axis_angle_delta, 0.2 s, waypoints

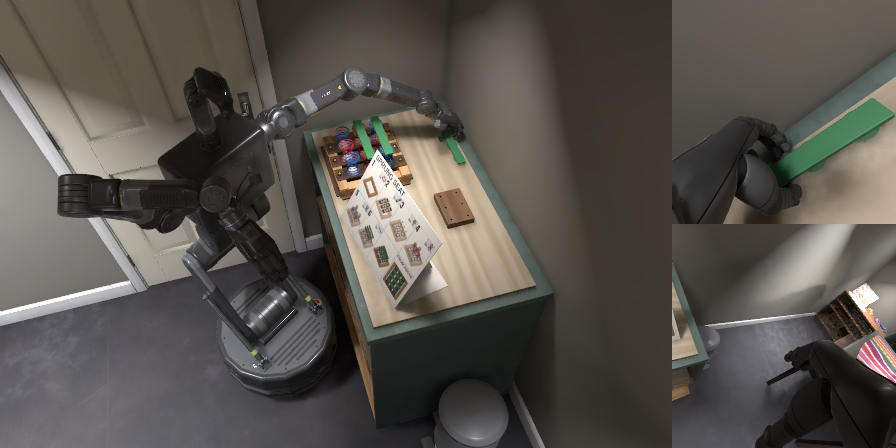R 398 -174 463, 0 0 -100, 100 0 0, 96, tips 15 -12 123, 21 106 124, 4 106 125, -13 107 122, -28 104 102. L 274 841 33, 0 0 -100, -57 -82 0, 43, tips 15 -18 124, 24 -76 125, 6 -76 125, -10 -40 66, -21 -39 60. Base. Camera 1108 -592 1607, -45 42 -79, 75 66 -8

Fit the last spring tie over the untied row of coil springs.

right position: -0.1 0.0 0.0; rotation: -0.99 -0.08 0.15 0.1
left position: 0.1 -0.2 0.0; rotation: 0.29 -0.58 -0.76 0.3; gripper: 4.3; thumb: 0.0 0.0 0.0; index: 0.0 0.0 0.0; middle: 0.0 0.0 0.0; ring: 0.0 0.0 0.0; little: 0.0 0.0 0.0
base: 0.0 0.0 0.0
